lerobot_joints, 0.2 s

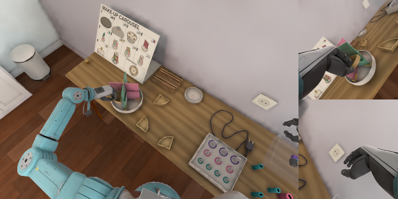R joints 48 69 -46 102 49 -26 28, 600 -353 210, 48 13 -87, 84 22 50, 18, tips 15 30 124, 24 63 126, 6 63 126. L joints -4 63 16 95 94 -54 -43, 462 467 134, 21 -9 -97, -83 51 -22, 0, tips 16 -39 124, 24 -55 125, 6 -53 125. Torso joints 318. Base. Camera 139 121 923, 44 18 -88, 39 -92 1
{"right_j1.pos": 47.9, "right_j2.pos": 68.9, "right_j3.pos": -46.4, "right_j4.pos": 101.7, "right_j5.pos": 48.7, "right_j6.pos": -25.7, "right_j7.pos": 27.7, "right_grip.pos": 19, "right_thumb_x.pos": 15.1, "right_thumb_y.pos": 30.4, "right_thumb_z.pos": 124.4, "right_index_x.pos": 24.0, "right_index_y.pos": 63.4, "right_index_z.pos": 125.7, "right_middle_x.pos": 6.3, "right_middle_y.pos": 62.9, "right_middle_z.pos": 125.6, "left_j1.pos": -3.9, "left_j2.pos": 63.2, "left_j3.pos": 15.8, "left_j4.pos": 95.2, "left_j5.pos": 93.9, "left_j6.pos": -54.5, "left_j7.pos": -42.6, "left_grip.pos": 0, "left_thumb_x.pos": 15.6, "left_thumb_y.pos": -39.5, "left_thumb_z.pos": 124.2, "left_index_x.pos": 23.9, "left_index_y.pos": -55.4, "left_index_z.pos": 124.7, "left_middle_x.pos": 6.3, "left_middle_y.pos": -53.3, "left_middle_z.pos": 124.9, "t1.pos": 318.4, "forward.pos": 0.0, "left.pos": 0.0, "turn_left.pos": 0.0}

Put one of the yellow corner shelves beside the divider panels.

{"right_j1.pos": 47.8, "right_j2.pos": 69.0, "right_j3.pos": -46.3, "right_j4.pos": 101.8, "right_j5.pos": 48.6, "right_j6.pos": -25.7, "right_j7.pos": 27.8, "right_grip.pos": 19, "right_thumb_x.pos": 15.2, "right_thumb_y.pos": 30.5, "right_thumb_z.pos": 124.4, "right_index_x.pos": 23.9, "right_index_y.pos": 63.4, "right_index_z.pos": 125.7, "right_middle_x.pos": 6.3, "right_middle_y.pos": 63.0, "right_middle_z.pos": 125.5, "left_j1.pos": 1.7, "left_j2.pos": 62.7, "left_j3.pos": 9.1, "left_j4.pos": 92.3, "left_j5.pos": 92.9, "left_j6.pos": -53.8, "left_j7.pos": -43.3, "left_grip.pos": 0, "left_thumb_x.pos": 16.3, "left_thumb_y.pos": -48.6, "left_thumb_z.pos": 121.3, "left_index_x.pos": 23.3, "left_index_y.pos": -52.3, "left_index_z.pos": 123.7, "left_middle_x.pos": 5.9, "left_middle_y.pos": -48.9, "left_middle_z.pos": 123.0, "t1.pos": 318.3, "forward.pos": 0.1, "left.pos": 0.2, "turn_left.pos": 0.0}
